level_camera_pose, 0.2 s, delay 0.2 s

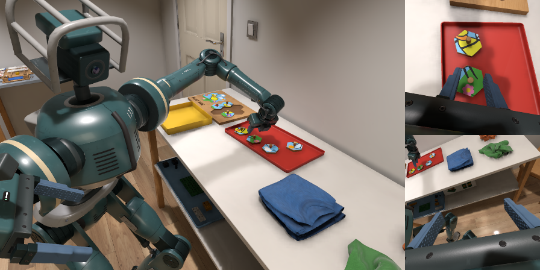R -203 329 307, 68 63 37, 42 9 -91, 110. L 212 589 1051, -18 80 57, 96 0 29, 41. Base. Camera 1409, -1 50 86, 100 3 0
R449582327568563537542509409110 L553647513482580557596500529041 B500500500

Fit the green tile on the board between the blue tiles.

L553653513482580557596501529030
